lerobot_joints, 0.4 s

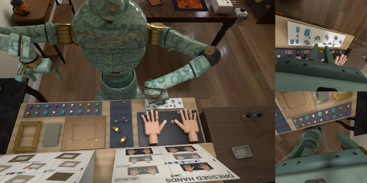R joints 141 70 -93 129 -110 134 -167, 368 -294 1045, 0 0 -100, 0 -100 0, 110. L joints 128 45 -127 128 120 -105 115, 415 279 841, -2 39 -92, -6 92 39, 22. Torso joints 205. Base. Camera 784 75 1682, -47 7 -88, 5 100 5
{"right_j1.pos": 141.0, "right_j2.pos": 70.0, "right_j3.pos": -93.1, "right_j4.pos": 128.5, "right_j5.pos": -109.9, "right_j6.pos": 134.3, "right_j7.pos": -167.4, "right_grip.pos": 100, "left_j1.pos": 127.7, "left_j2.pos": 44.8, "left_j3.pos": -127.4, "left_j4.pos": 127.9, "left_j5.pos": 120.3, "left_j6.pos": -104.7, "left_j7.pos": 115.0, "left_grip.pos": 20, "t1.pos": 204.6, "forward.pos": 0.0, "left.pos": 0.0, "turn_left.pos": 0.0}

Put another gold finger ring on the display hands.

{"right_j1.pos": 141.1, "right_j2.pos": 70.0, "right_j3.pos": -93.2, "right_j4.pos": 128.4, "right_j5.pos": -109.9, "right_j6.pos": 134.4, "right_j7.pos": -167.5, "right_grip.pos": 100, "left_j1.pos": 124.6, "left_j2.pos": 53.5, "left_j3.pos": -128.0, "left_j4.pos": 124.3, "left_j5.pos": 118.6, "left_j6.pos": -119.6, "left_j7.pos": 114.3, "left_grip.pos": 17, "t1.pos": 204.0, "forward.pos": 0.0, "left.pos": -0.1, "turn_left.pos": 0.0}
